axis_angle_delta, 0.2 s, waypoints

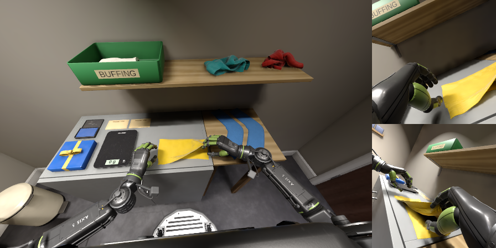R 394 -132 857, 23 71 -66, 46 52 72, 30, tips 15 24 125, 21 69 125, 4 70 125, -13 70 121, -28 72 109. L 403 119 852, 65 -30 -70, -73 -1 -68, 30, tips 15 -25 124, 21 -69 125, 4 -69 125, -13 -70 122, -27 -72 109. Base. Camera 99 -7 1380, 67 -5 -74, -8 -100 0

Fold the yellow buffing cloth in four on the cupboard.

right position: -0.6 -1.5 1.0; rotation: -0.59 0.22 -0.78 5.8; gripper: 3.0; thumb: 0.0 0.0 0.0; index: 0.0 0.0 0.0; middle: 0.0 0.0 -0.1; ring: 0.0 0.0 0.0; little: 0.0 0.0 0.0
left position: -0.3 1.0 1.2; rotation: 0.36 0.91 0.19 5.3; gripper: 3.0; thumb: 0.0 0.0 0.0; index: 0.0 0.0 0.0; middle: 0.0 0.0 0.0; ring: 0.0 0.0 0.0; little: 0.0 0.0 0.0
base: 0.0 0.0 0.0
